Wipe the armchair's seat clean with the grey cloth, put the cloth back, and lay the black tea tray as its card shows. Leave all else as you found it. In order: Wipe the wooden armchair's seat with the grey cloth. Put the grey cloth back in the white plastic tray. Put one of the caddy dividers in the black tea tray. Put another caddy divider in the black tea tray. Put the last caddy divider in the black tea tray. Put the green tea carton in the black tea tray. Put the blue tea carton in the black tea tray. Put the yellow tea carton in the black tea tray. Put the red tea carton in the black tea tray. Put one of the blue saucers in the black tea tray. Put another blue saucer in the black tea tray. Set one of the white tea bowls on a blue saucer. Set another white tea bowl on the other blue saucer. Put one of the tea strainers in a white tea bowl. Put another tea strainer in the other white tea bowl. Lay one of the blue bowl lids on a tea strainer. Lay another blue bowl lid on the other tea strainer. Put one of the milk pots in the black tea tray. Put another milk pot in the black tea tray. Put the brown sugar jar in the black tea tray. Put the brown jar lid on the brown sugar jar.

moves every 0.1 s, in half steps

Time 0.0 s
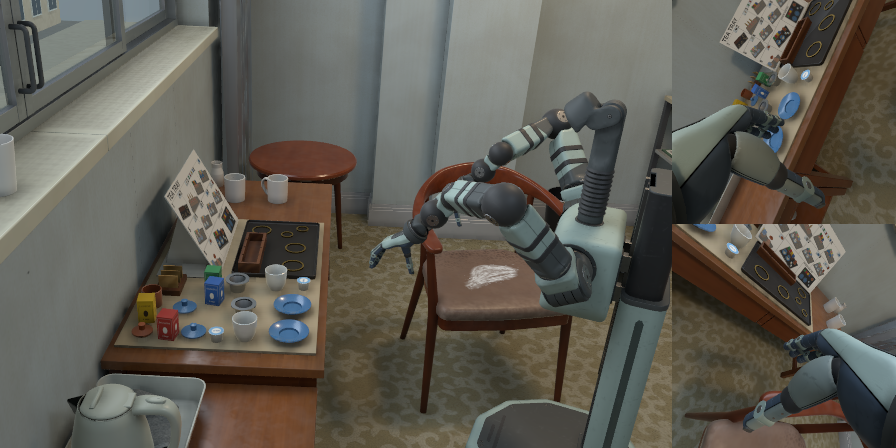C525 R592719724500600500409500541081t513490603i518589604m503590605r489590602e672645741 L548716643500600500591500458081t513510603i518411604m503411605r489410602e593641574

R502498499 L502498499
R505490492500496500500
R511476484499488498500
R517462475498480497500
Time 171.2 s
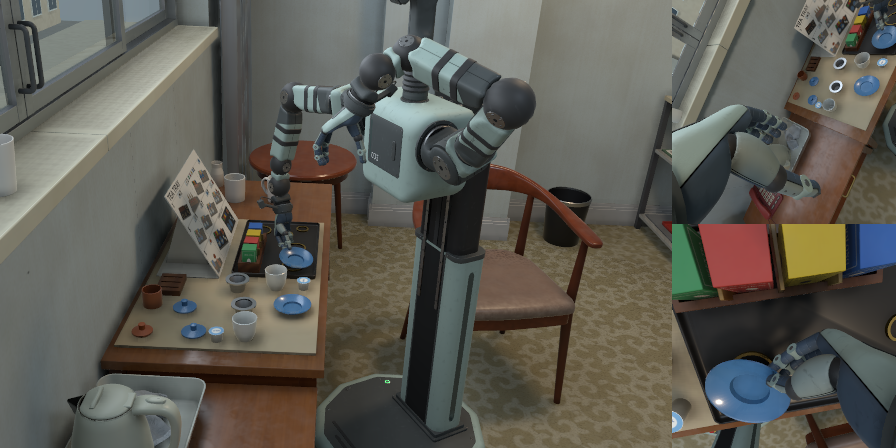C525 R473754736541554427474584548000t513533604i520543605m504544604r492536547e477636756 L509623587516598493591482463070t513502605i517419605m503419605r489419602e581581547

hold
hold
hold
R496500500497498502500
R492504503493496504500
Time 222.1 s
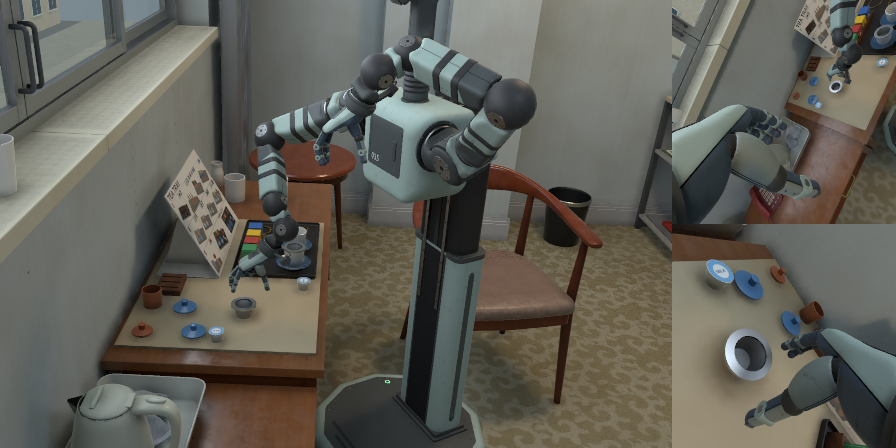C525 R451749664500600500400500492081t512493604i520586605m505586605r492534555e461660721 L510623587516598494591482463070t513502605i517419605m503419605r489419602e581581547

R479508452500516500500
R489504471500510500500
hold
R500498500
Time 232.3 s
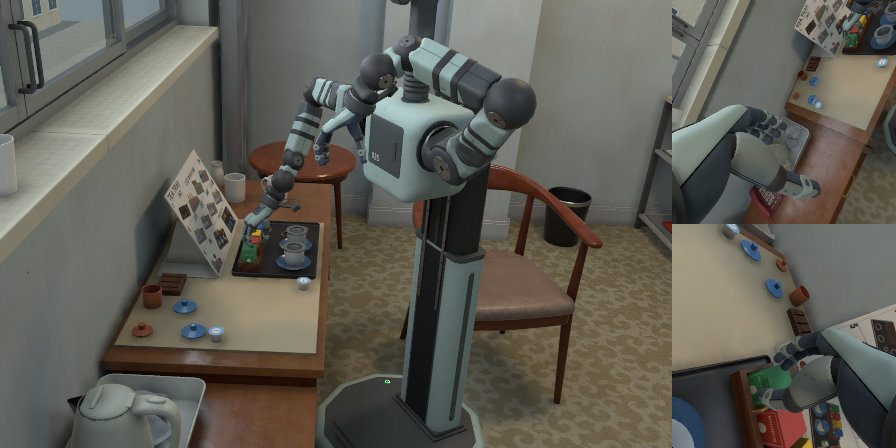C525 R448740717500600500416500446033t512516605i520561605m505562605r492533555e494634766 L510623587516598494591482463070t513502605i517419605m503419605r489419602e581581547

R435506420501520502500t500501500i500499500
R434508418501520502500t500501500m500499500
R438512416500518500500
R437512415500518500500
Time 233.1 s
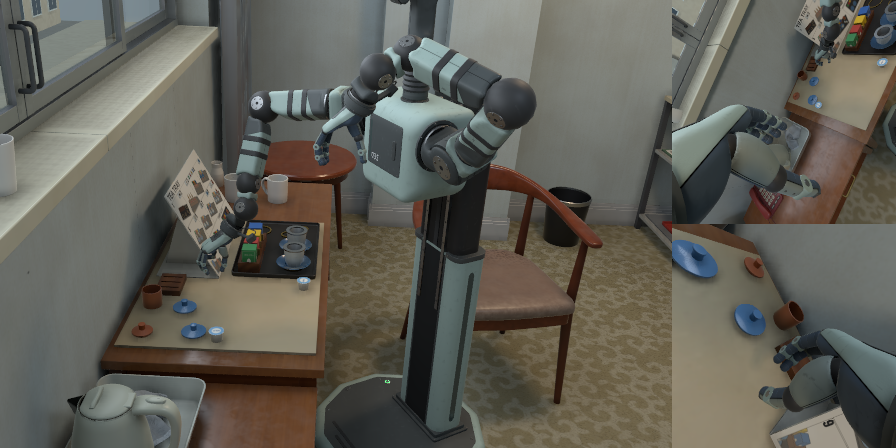C525 R421747682500600500405500469030t512518605i520560605m505560605r492533555e456637728 L510623587516598493591482463070t513502605i517419605m503419605r489419602e581581547

R436518417500514500500
R438518421500510500500
R441518426500506500500
R454516442
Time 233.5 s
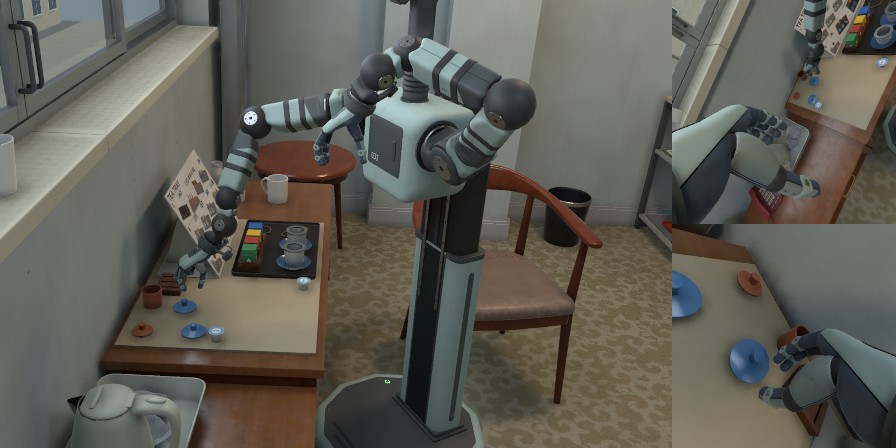C525 R410751667501600500403501476030t512518605i520560605m505560605r492533555e452643710 L510623587516598494591482463070t513502605i517419605m503419605r489419602e581581547

R467510459
R483504480
R496500493
hold
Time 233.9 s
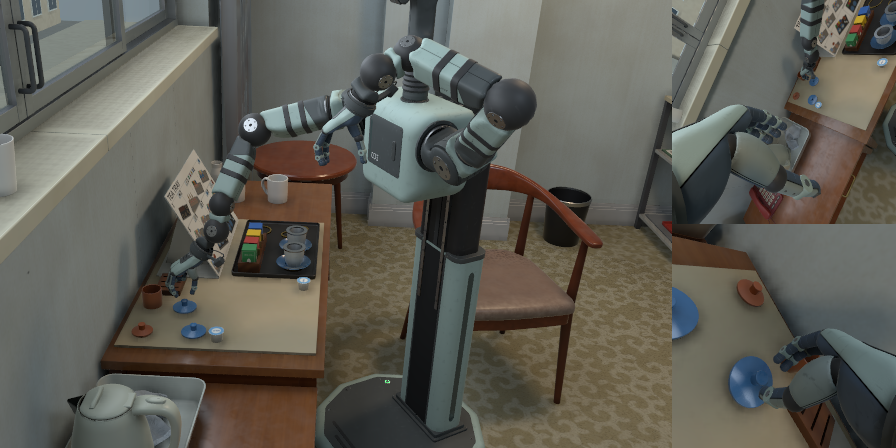C525 R406752661501600500403501476030t512518605i520560605m505560605r492533555e452646703 L510623587516598494591482463070t513502605i517419605m503419605r489419602e581581547

hold
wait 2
R501498502
R500498504
hold
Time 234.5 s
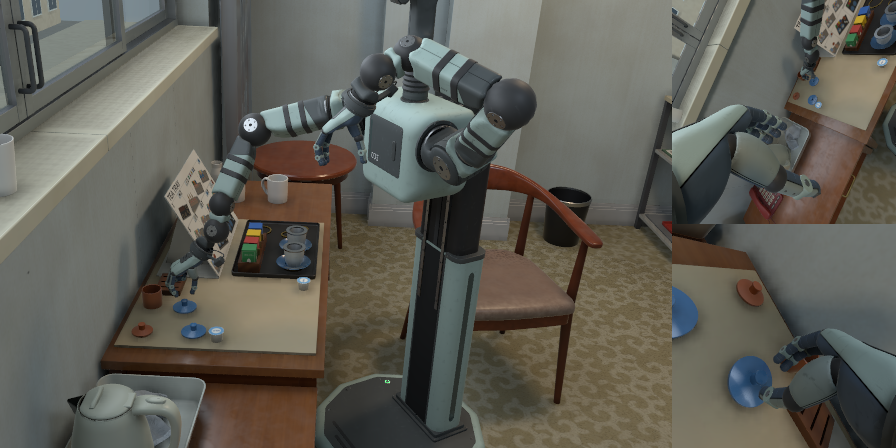C525 R406752662500600500403500476030t512518605i520560605m505560605r492533555e452646703 L510623587516598494591482463070t513502605i517419605m503419605r489419602e581581547

hold
hold
R502512496
R501526494
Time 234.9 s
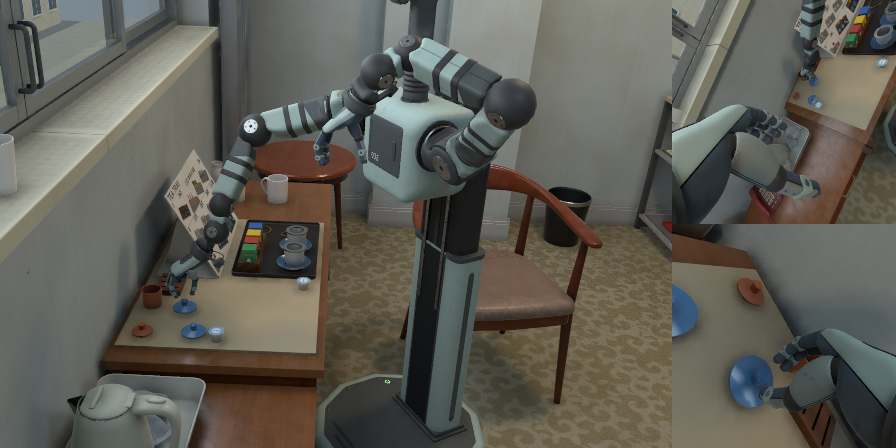C525 R406754661501600500403501476030t512518605i520560605m505560605r492533555e452647703 L510623587516598494591482463070t513502605i517419605m503419605r489419602e581581547

R502534496
R502530499
R503518501
hold
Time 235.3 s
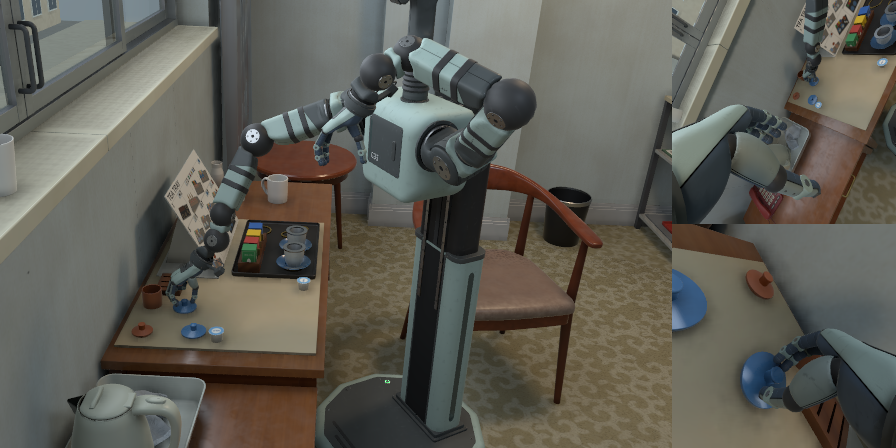C525 R406759661501600500403501476030t512518605i520560605m505560605r492533555e454652700 L510623587516598494591482463070t513502605i517419605m503419605r489419602e581581547

hold
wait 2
Rt500504500i500497500m500496500
Rt500506500i500495500m500495500
Rm500495500
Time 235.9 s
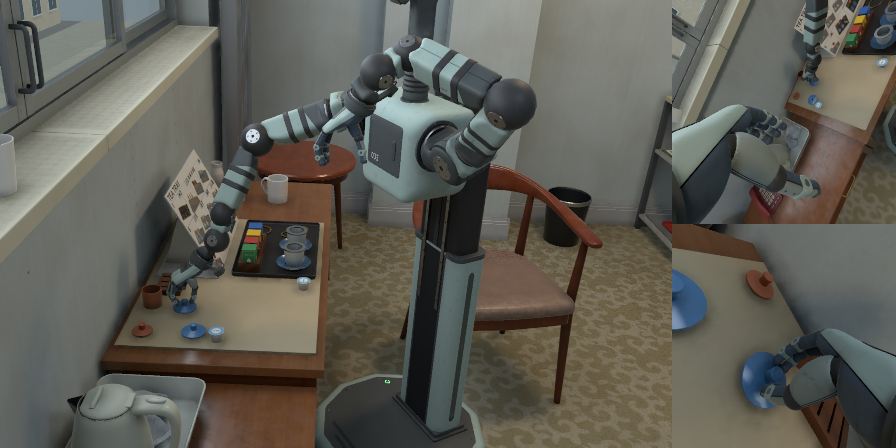C525 R406759661501600500403501476023t512521605i520557605m505557605r492533555e454652700 L510623587516598494591482463070t513502605i517419605m503419605r489419602e581581547

Rt500506500i500495500m500494500
Rt500505500i500495500m500494500
Rt500505500i500495500m500494500
Rt500505500i500495500m500495500
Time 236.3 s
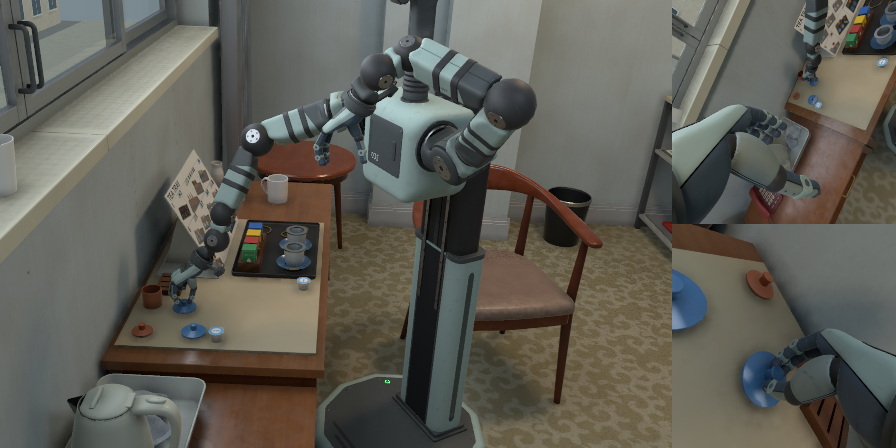C525 R406759661501600500403500476012t512526605i520552605m505551606r492533555e454652700 L510623587516598494591482463070t513502605i517419605m503419605r489419602e581581547

Rt500502499i500499500m500499499
Rt501506498i499498499m500498498r500500499
Rt501510496i499497498m500496497r500500498
Rt501512496i499495498m500495498r500500497
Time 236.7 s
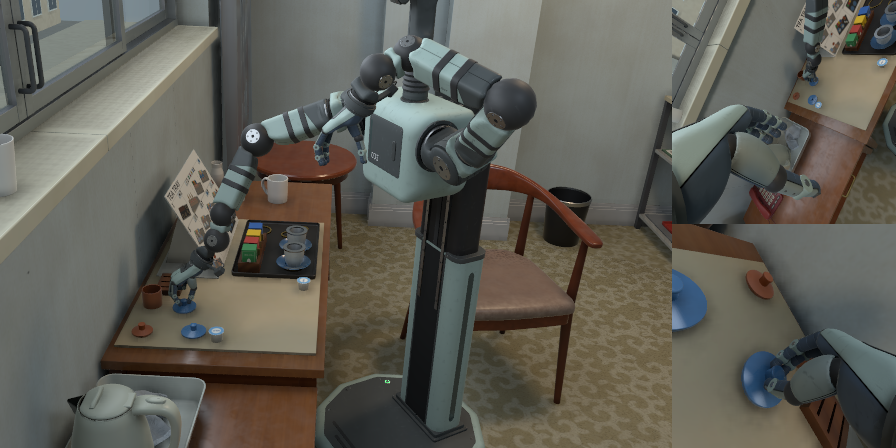C525 R406759661501600500403501476010t513528604i520551605m506550605r492534554e454652700 L510623587516598494591482463070t513502605i517419605m503419605r489419602e581581547

Rt501510497
R504488502m499495498r500500498
R509472506r500500498e493480523
R524462523r500500498
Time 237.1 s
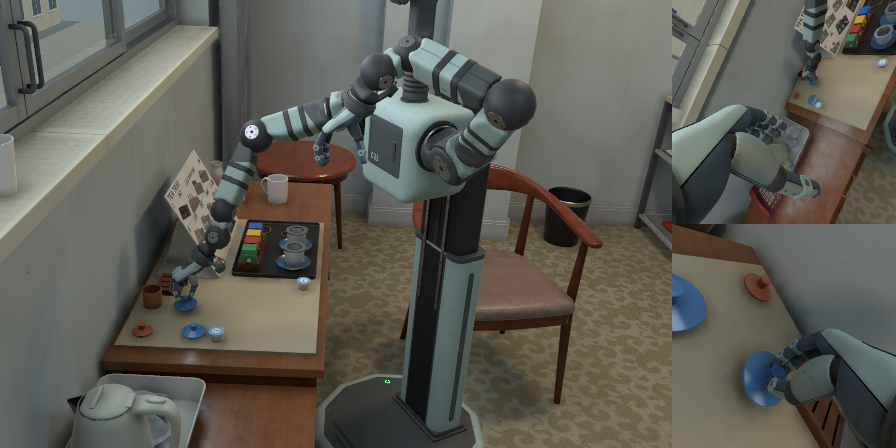C525 R407756662500600500403500476009t513529604i520551605m505550605r492534551e453650702 L510624587516598494591482463070t513502605i517419605m503419605r489419602e581581547

R552466548500496500500
R574472565500490500500t500509497r500500498
R584474573499482498500
R586472573499476498500e518466588
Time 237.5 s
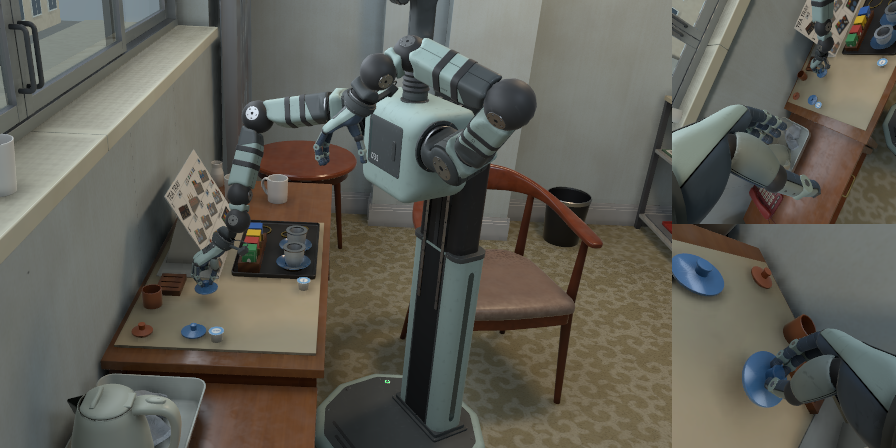C525 R421750675500600500406500467009t513529604i520551605m505550605r492534549e453641717 L510623587516598494591482463070t513502605i517419605m503419605r489419602e581581547

R586472573499472498500r500501498e527468592
R587470570500468500500e534472587
R587468570500466500500e542468589
R587466570500464500500e553470592
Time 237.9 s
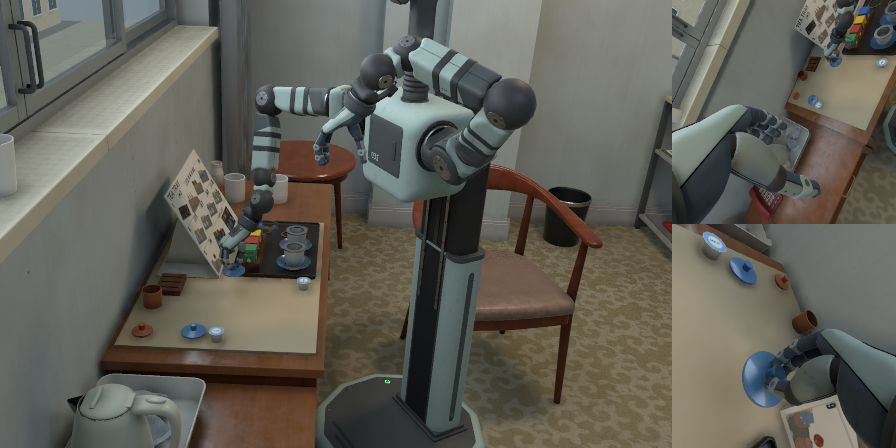C525 R439744690500600500416500446009t513529604i520551605m505550605r492535548e460634736 L510624587516598494591482463070t513502605i517419605m503419605r489419602e581581547

R587464570500464500500i499494498r500501499e573476601
R575468559500468500500
R556478543500478500500
R541486528499484498500
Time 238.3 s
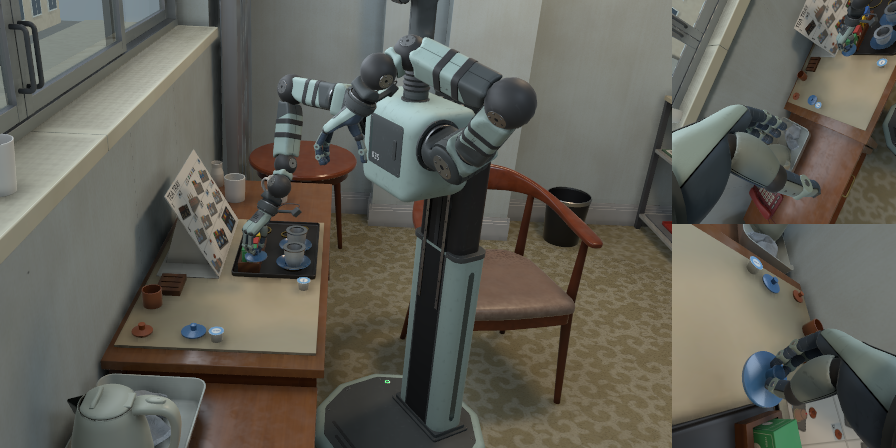C525 R451738701500600500427500432009t513529604i520551605m505550605r492535547e475630755 L510623587516598493591482463070t513502605i517419605m503419605r489419602e581581547

R536488523499486498500e528486522 Le499500503
R535488525500486500500e489470493 Le499500503
R543484539501484502500
R568484559502478499500
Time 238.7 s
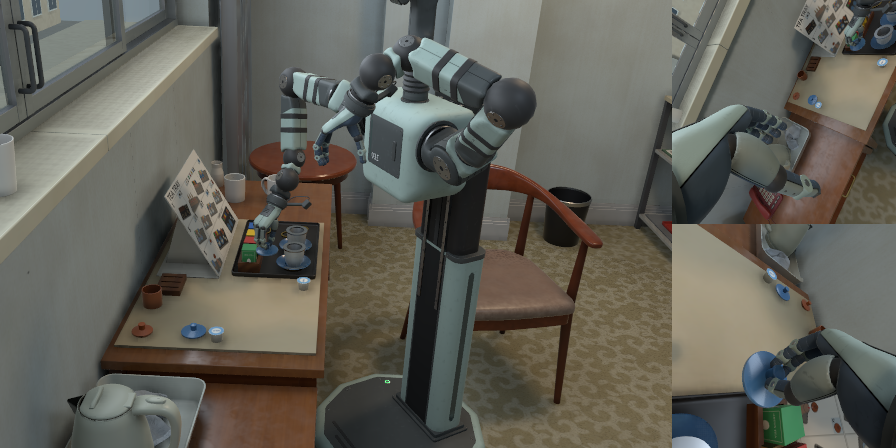C525 R460735708500600500436500423009t512529604i520551605m505550605r492535547e476625756 L509623587517598494591482463070t513502605i517419605m503419605r489419602e581581547

R582486574500476500500
R584496577500476500500
R573506567500484500500
R556512552
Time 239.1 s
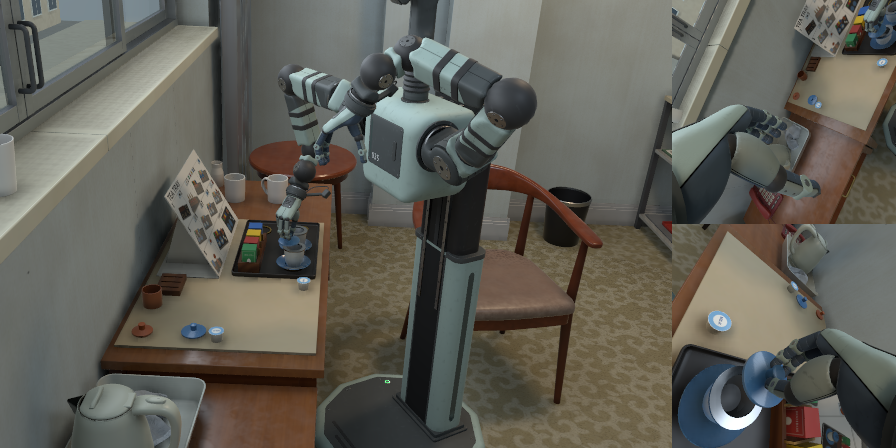C525 R476735723500600499448500415009t512529604i520551605m505550605r492535547e475623755 L510623587516598494591482463070t513502605i517419605m503419605r489419602e581581547

R536512531500498500500
hold
R504500502
hold
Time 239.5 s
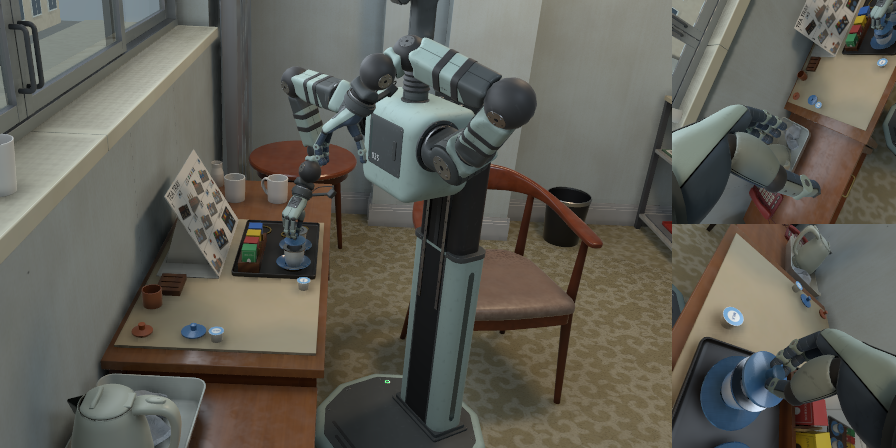C525 R479737726500600500448500414009t512529604i520551605m505550605r492535547e477625757 L509623587516598494591482463070t513502605i517419605m503419605r489419602e581581547

hold
R501504502498500504500
R500510504495500508500
R502520503
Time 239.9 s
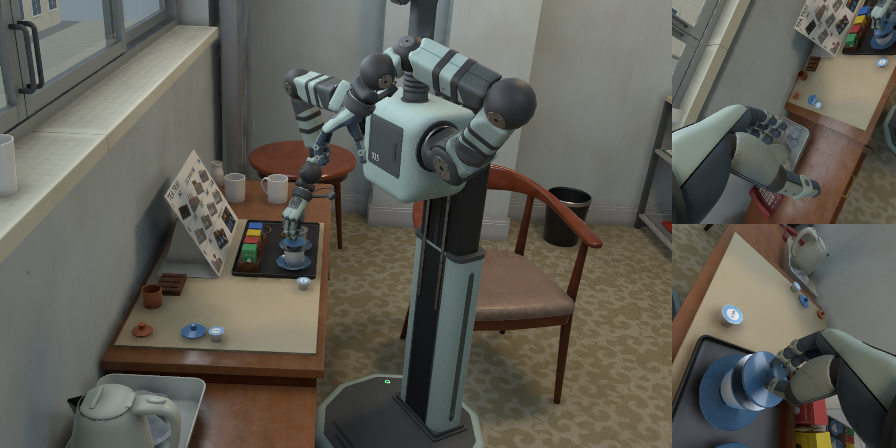C525 R478738726497600498448496415009t512529604i520551605m505550605r492535547e479627759 L510623587516598494591482463070t513502605i517419605m503419605r489419602e581581547

R503524501
R503518501
hold
Rt499508497r500501500
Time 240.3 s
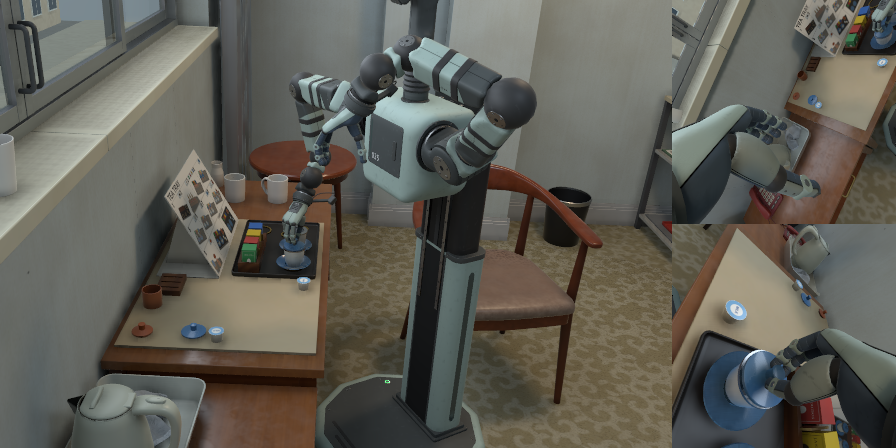C525 R478741727497600498448496415009t512529604i520551605m505550605r492535547e483630761 L509623587516598494591482463070t513502605i517419605m503419605r489419602e581581547

hold
hold
hold
hold
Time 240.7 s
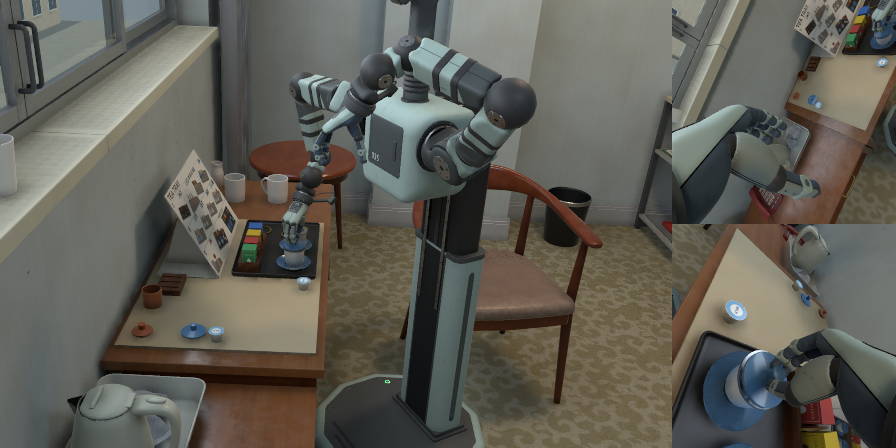C525 R479741727497600498448496415009t511529604i520550605m505550605r492536547e483630761 L510623587516598494591482463070t513502605i517419605m503419605r489419602e581581547

R503500498t502509498
hold
hold
hold
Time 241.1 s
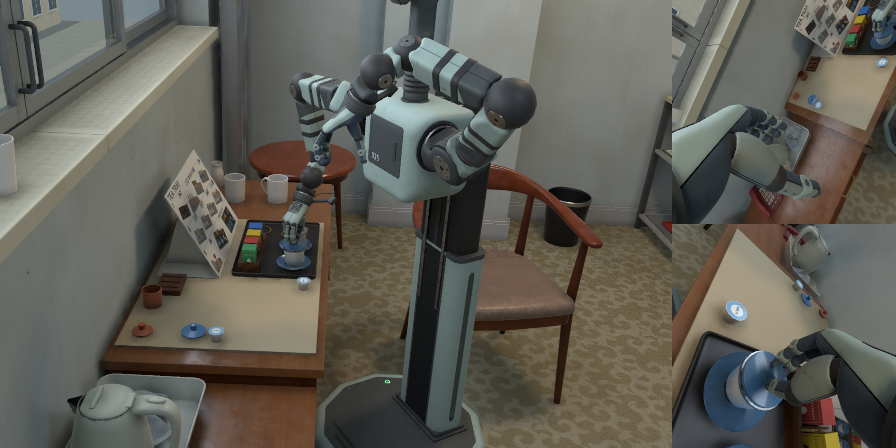C525 R479741726497600498448496415009t512529604i520550605m505550605r492536547e483630761 L510623587516598494591482463070t513502605i517419605m503419605r489419602e581581547

Rt501507498i499496499m500497499
Rt500502500i500499500m500499500
Rt500499500i500501500m500501500
hold
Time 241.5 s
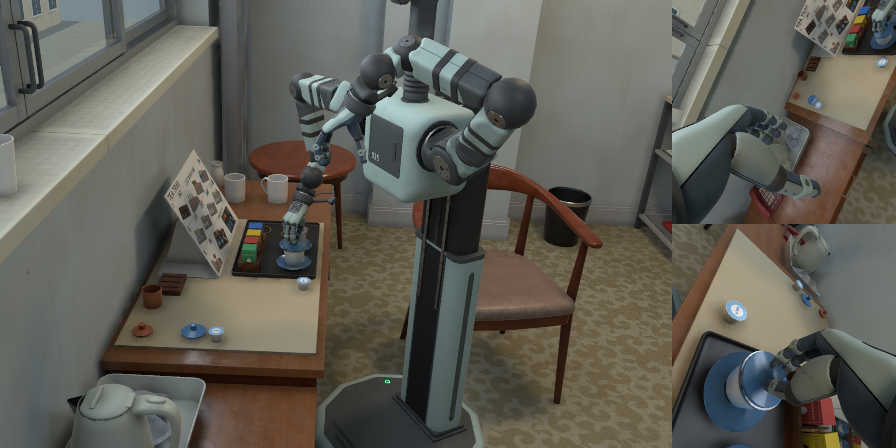C525 R479741726497600498448496415011t511528605i520551605m505550605r492536547e483630761 L510623587516598494591482463070t513502605i517419605m503419605r489419602e581581547

Rt500499500i500501500m500501500
Ri500501500m500501500
Rt500497500i500503500m500503500
Rt501493500i500507500m500508500r500499502
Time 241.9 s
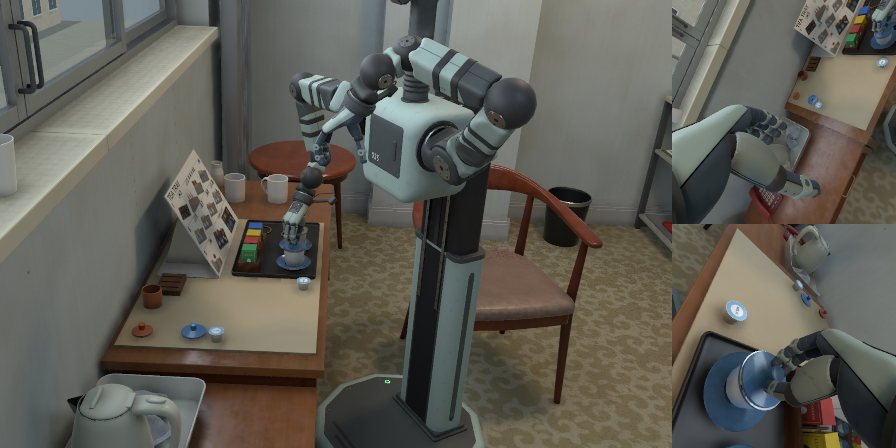C525 R479741726497600498448496415015t511525604i520554605m505553605r492536547e483630761 L510623587516598494591482463070t513502605i517419605m503419605r489419602e581581547

Rt501493500i500508500m500508500r500499504
Rt501494500i500505500r500499504
Rr500499505
Rr500499504
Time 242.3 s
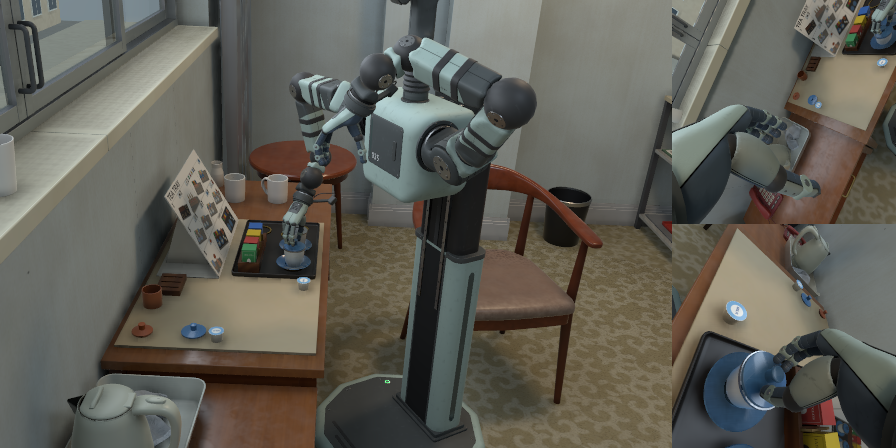C525 R479741726497600498448496415028t512519604i520560605m505560605r492535551e483630761 L510623587516598494591482463070t513502605i517419605m503419605r489419602e581581547

R502496499r500499504
R502484499m501500500
R503472501
R502466499
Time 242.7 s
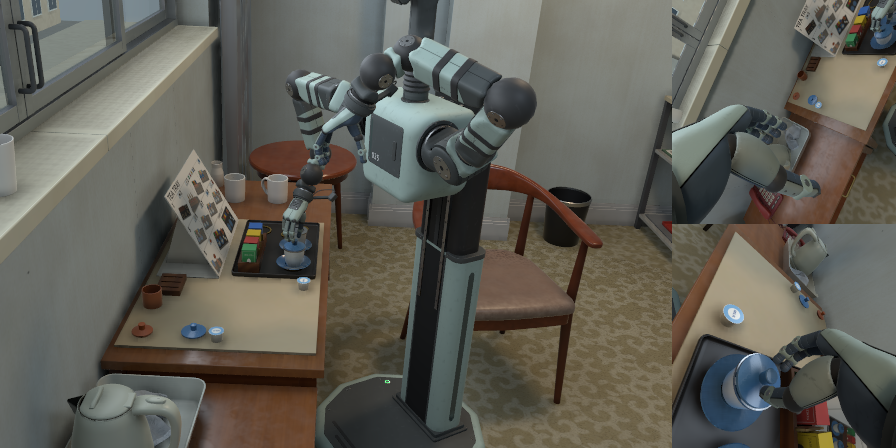C525 R479738726497600498448496414029t512519604i520560605m506560605r492534555e481628759 L510623587516598494591482463070t513502605i517419605m503419605r489419602e581581547

R502470499
R503482501
hold
R503498501
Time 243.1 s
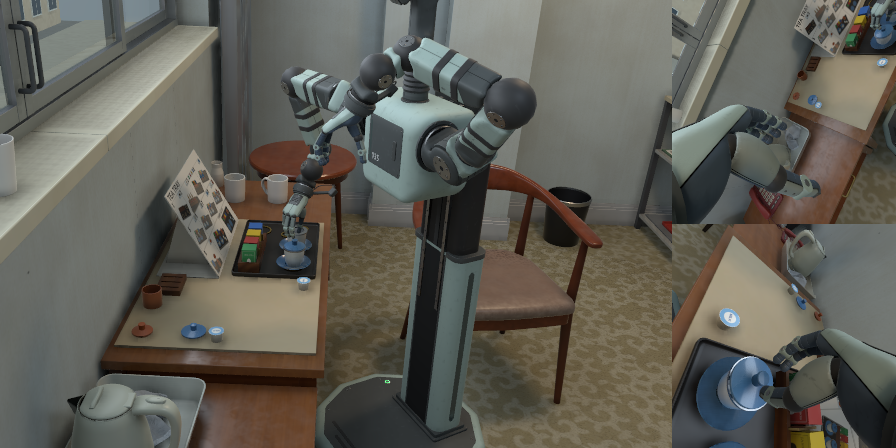C525 R479735726497600498448496415029t512519604i520560605m506560605r492534555e477625757 L510623587516598494591482463070t513502605i517419605m503419605r489419602e581581547

hold
hold
hold
Re492502495
hold
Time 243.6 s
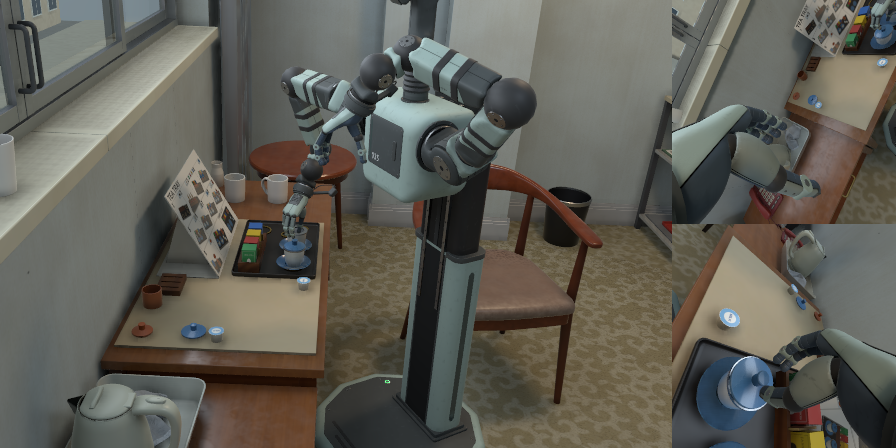C525 R479735726497600498448496415029t512519604i520560605m506560605r492534555e477625756 L510623587516598494591482463070t513502605i517419605m503419605r489419602e581581547

R496498493i500501500m500501500e484502489
R483496473500502500500e480498484
R469498451500504500500
R455502429500508500500
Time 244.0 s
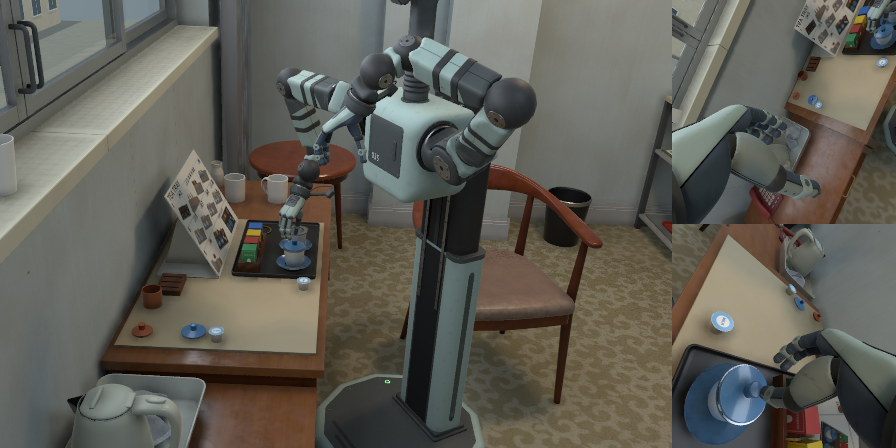C525 R475735721497600498447496415030t512519604i520561605m506561605r492534555e474625754 L510623587516598493591482463070t513502605i517419605m503419605r489419602e581581547

R447506415500512500500
R442508409500514500500
R441510410502516499500e489522490 Le502500499
R439512411502516499500e456524457 Le502500499
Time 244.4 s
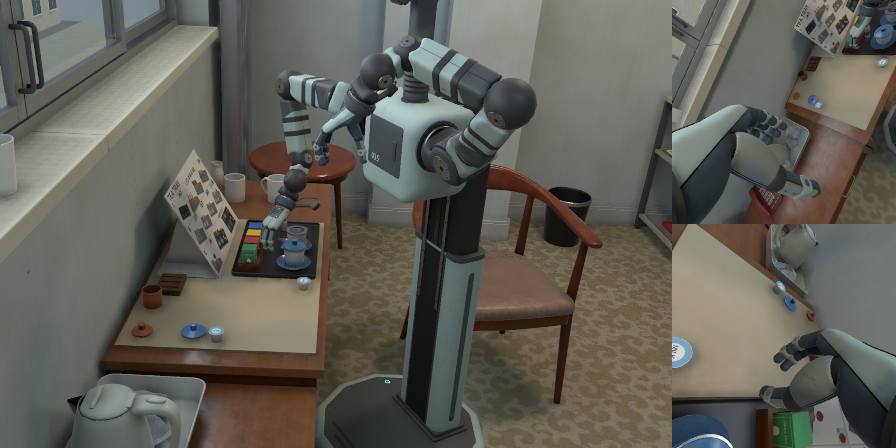C525 R464737703497600498439497421030t512519604i520561605m506561605r492534555e473628753 L510623587516598494591482463070t513502605i517419605m503419605r489419602e581581547

R438514409502518499500e435524427
R439516406500518500500
R440518405500520500500
R441518407500520500500
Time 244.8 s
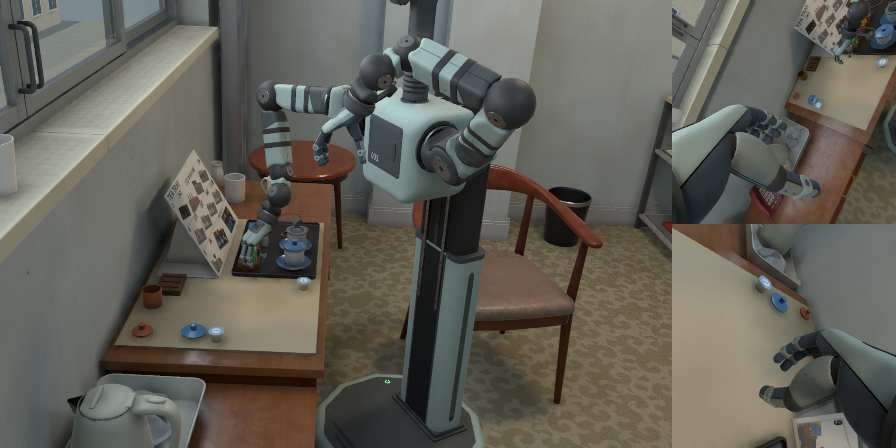C525 R451741684499600500429499430030t512519604i520561605m506561605r492534555e460632736 L509624587517598494591482463070t513502605i517419605m503419605r489419602e581581547

R441518407500520500500
R441520410500520500500
R441522410500520500500
R441520410500518500500e484528418
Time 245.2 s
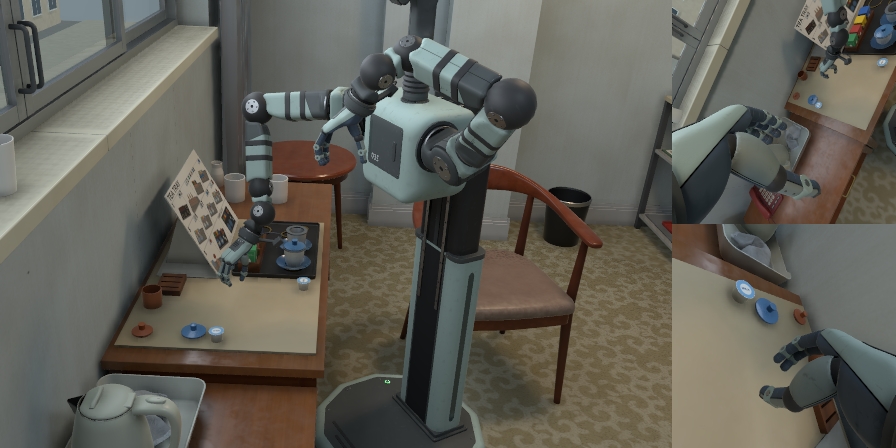C525 R439745665499600500420499440030t512519604i520561605m506561605r492534555e452636716 L510623587516598494591482463070t513502605i517419605m503419605r489419602e581581547

R441520410500516500500
R442520411500516500500
R442518411500514500500
R443514413500510500500
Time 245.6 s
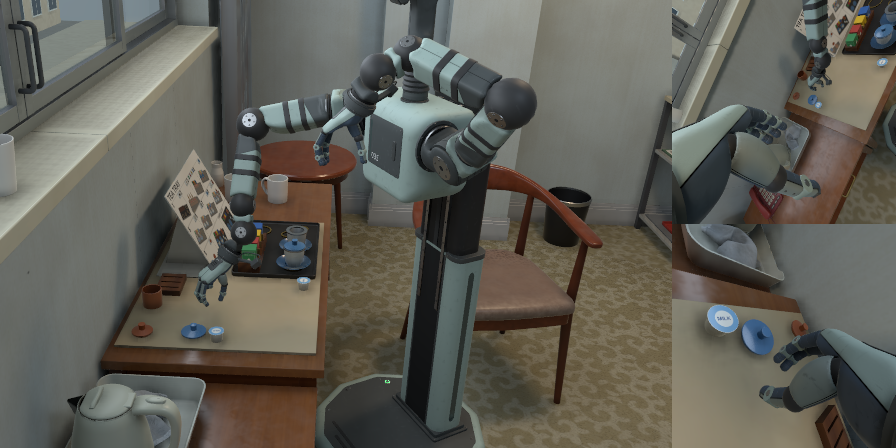C525 R427750645500600500413500450030t512519604i520561605m506561605r492534555e451643699 L510623587516598494591482463070t513502605i517419605m503419605r489419602e581581547

R448512422
R459508438
R473504460
R489500483
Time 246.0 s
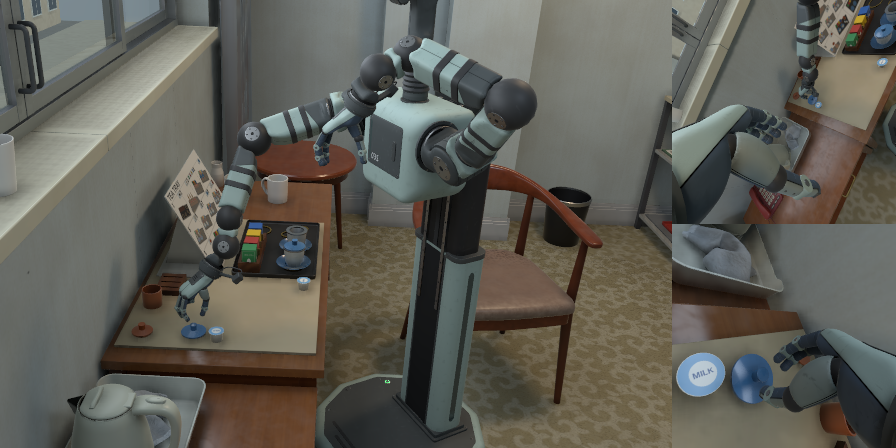C525 R418752632500600500412500452030t512519604i520561605m506561605r492534555e454648686 L510624587516598494591482463070t513502605i517419605m503419605r489419602e581581547

R498498497
hold
hold
hold
hold
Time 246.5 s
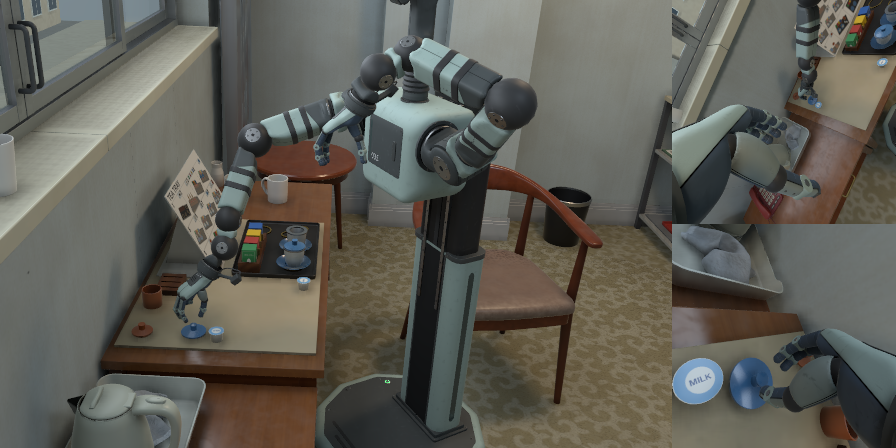C525 R417752631500600500412500452030t512519604i520561605m506561605r492534555e454648686 L510623587516598494591482463070t513502605i517419605m503419605r489419602e581581547

R499498503
hold
R499498503
hold
hold
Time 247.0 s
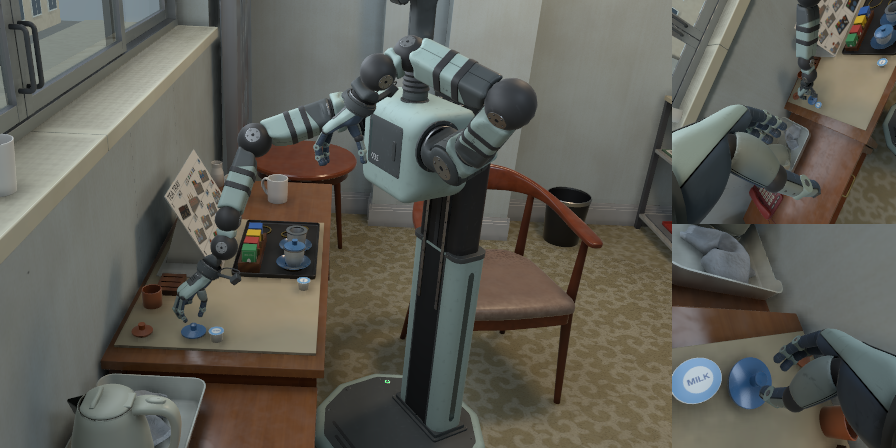C525 R417752631500600500413500452030t512519604i520561605m506561605r492534555e454648686 L510623587516598494591482463070t513502605i517419605m503419605r489419602e581581547

R503514501
R503530501497502499500
R503536501
R503530501
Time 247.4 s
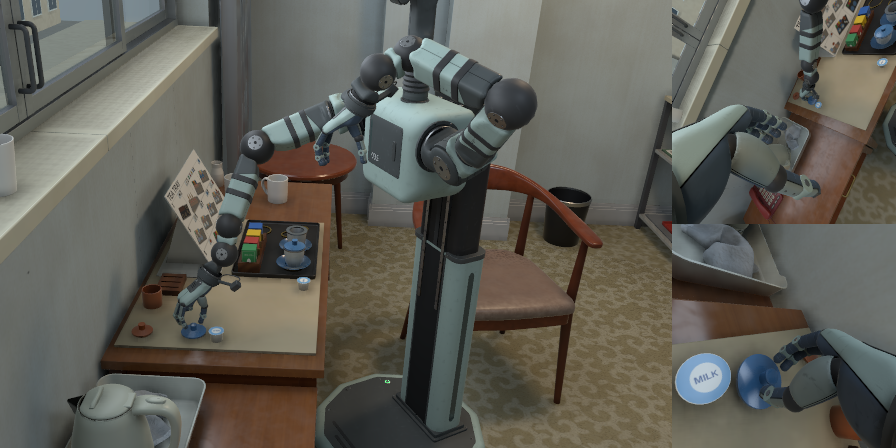C525 R417758631500600499412500452030t512519604i520561605m506561605r492534555e455652684 L510623587516598494591482463070t513502605i517419605m503419605r489419602e581581547

R503518501
hold
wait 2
Rt500504500i500497500m500497500
Rt500505500i500496500m500495500
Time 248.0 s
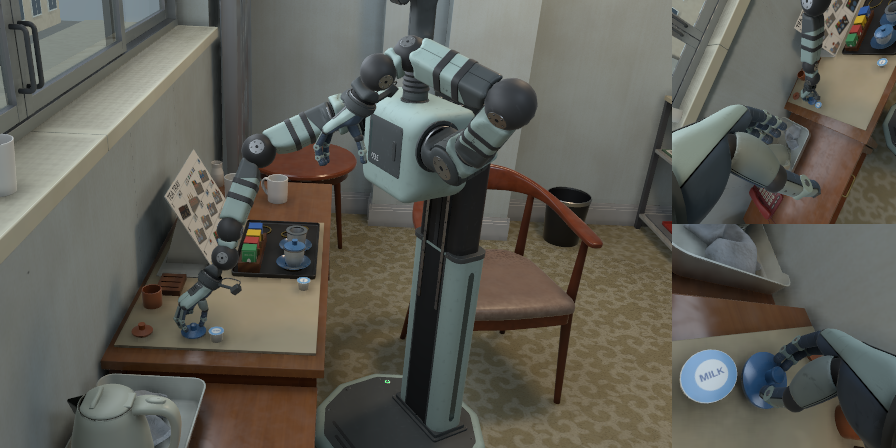C525 R417760631500600499412500452030t512519604i520561605m506561605r492534555e457655683 L510623587516598494591482463070t513502605i517419605m503419605r489419602e581581547

Rt500505500i500496500
Rt500505500i500496500m500495500
Rt500504500i500496500m500495500
Rt500504500i500496500m500495500
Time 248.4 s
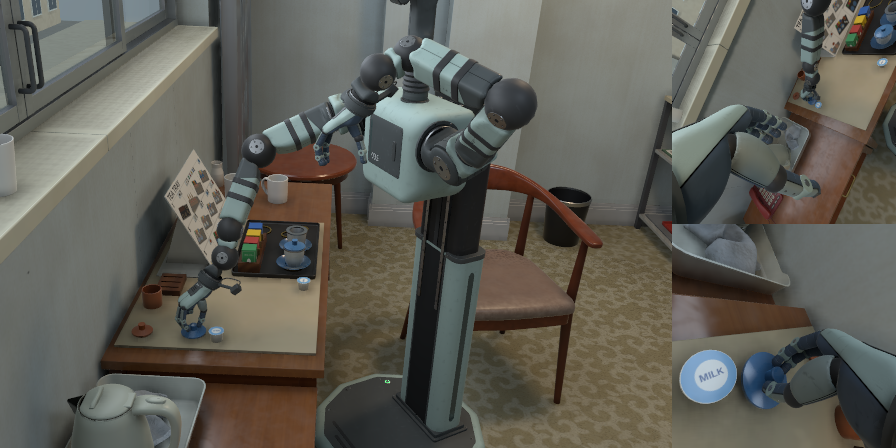C525 R417760631500600499412500452019t513524604i520556605m506555605r492534555e457655683 L510623587516598494591482463070t513502605i517419605m503419605r489419602e581581547

Rt500504500i500496500m500495500
Rt500504500i500496500m500495500
Rt500499500i500496500m500499500
Rt500502499i500499500m500499499
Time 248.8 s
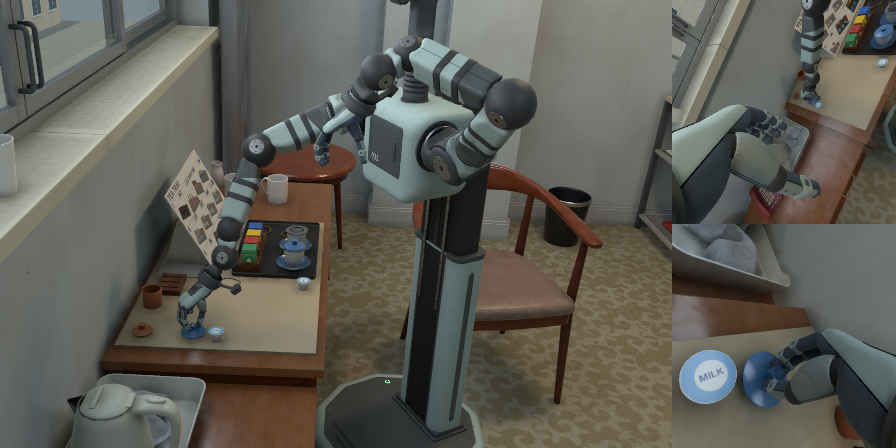C525 R417759631500600499412500452012t513527605i520552605m506551606r492534555e457655684 L510623587516598494591482463070t513502605i517419605m503419605r489419602e581581547

Rt500507498m499497498
Rt501512497i499498499m499495498r500500498
R502490503t501509498
R504472507i499497499r500500497e488480519
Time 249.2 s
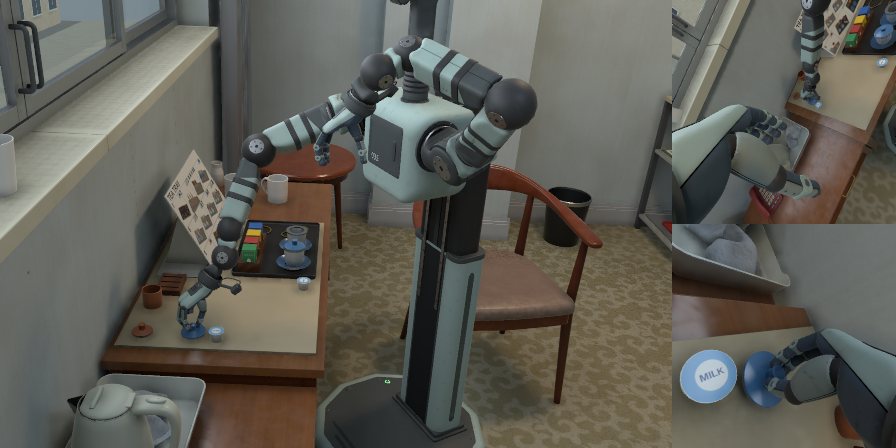C525 R418759631500600499412500452009t513529604i520552605m505550605r492534554e456654684 L510623587516598494591482463070t513502605i517419605m503419605r489419602e581581547

R513462528i499496499
R528466560t500507498r500500498
R542472585r500500498
R548472595
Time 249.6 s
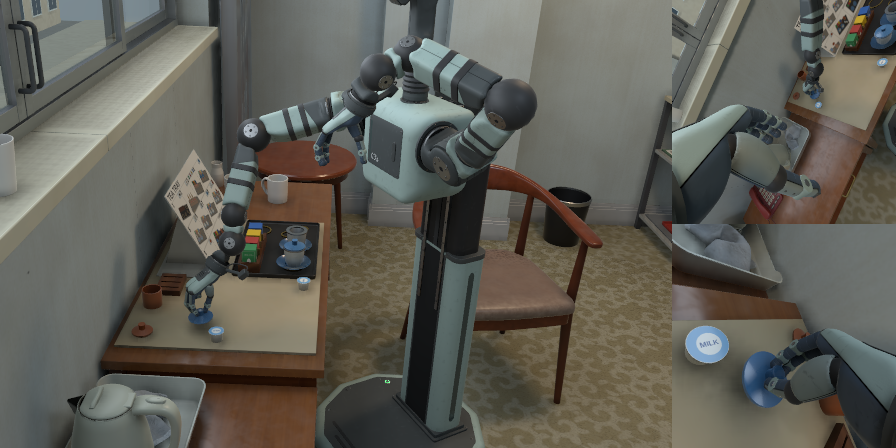C525 R421753639500600499412499452009t513529604i520551605m505550605r492534552e452646695 L510623587516598494591482463070t513502605i517419605m503419605r489419602e581581547

R549472597r500500498
R549474597e502468586
R551474596502500499500t500509497i499496498m500495498r500500498e510472591
R551474596t500510497i499495498r500501498e515470587
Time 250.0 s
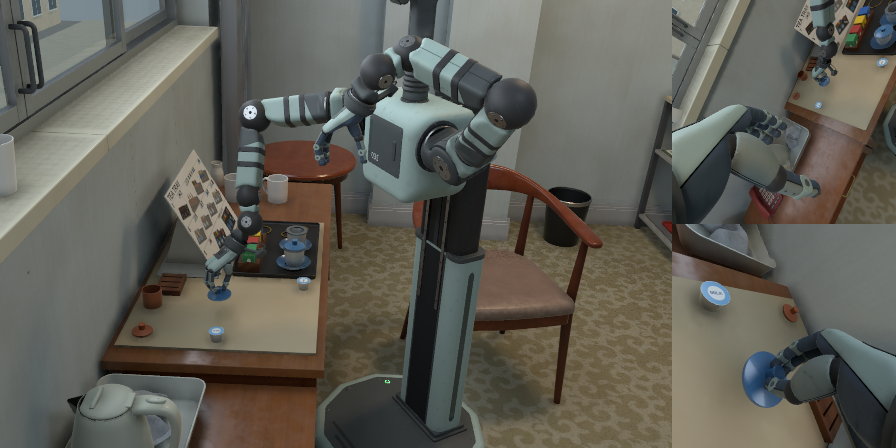C525 R431747659500600499412499452009t513529604i520551605m505550605r492534550e452638714 L510623587516598494591482463070t513502605i517419605m503419605r489419602e581581547

R551472596m500494497e521472586
R551474596
R549474597r499501499
R549474597m500495498
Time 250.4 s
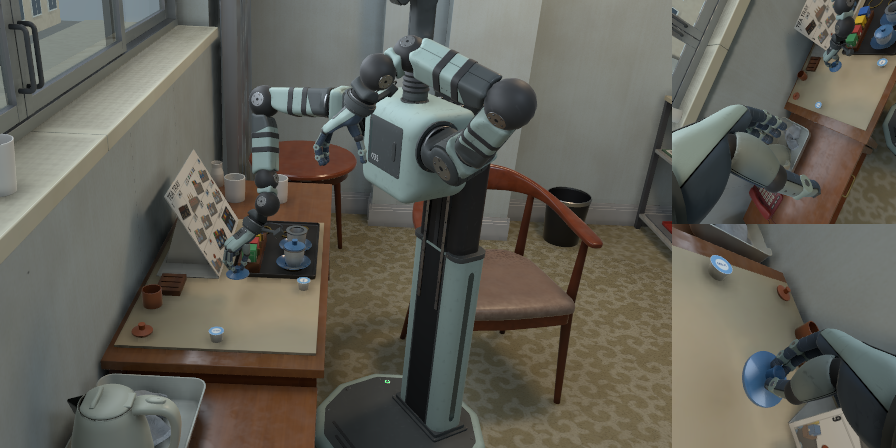C525 R442741682500600500412500452009t512529604i519551605m505550605r492535548e458633732 L510623587516598494591482463070t513502605i517419605m503419605r489419602e581581547

R551476596e566486600
R551476596
R546480584
R540488560499500498500e555488553 Le497502499
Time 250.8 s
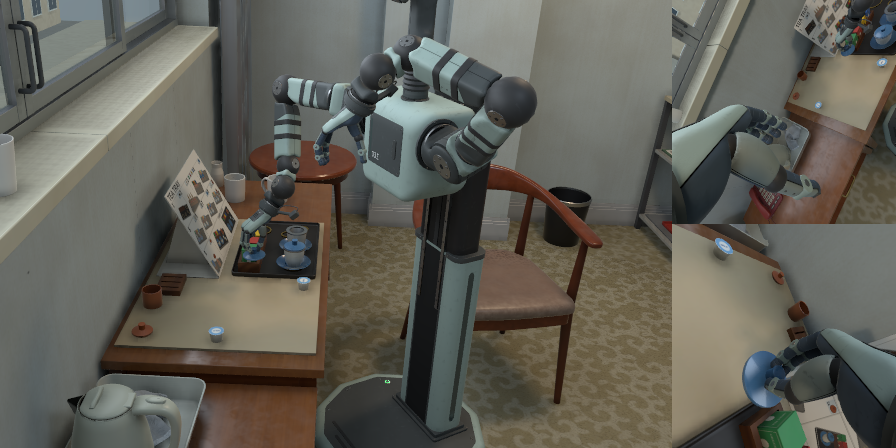C525 R451736702499600500412499452009t512529604i519551605m505550605r491536547e474630754 L510623587517598493591482463070t513502605i517419605m503419605r489419602e581581547

R532490546e502474503 Le497504499
R523490544e479468482 Le497504499
R527490558t500507498i500497499m500496499
R542488578
